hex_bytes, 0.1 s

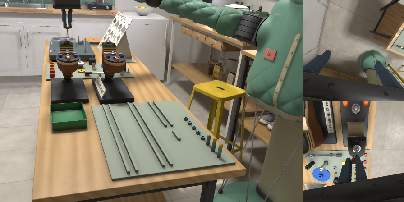R -363 224 1348, 0 100 0, -87 0 -49, 10. L 414 149 462, 0 100 0, -45 0 89, 110. Base. Camera 1306, 3 39 92, 100 -7 0

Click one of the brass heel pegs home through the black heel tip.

7C181182680680880EFFF800800800800800800000800800800
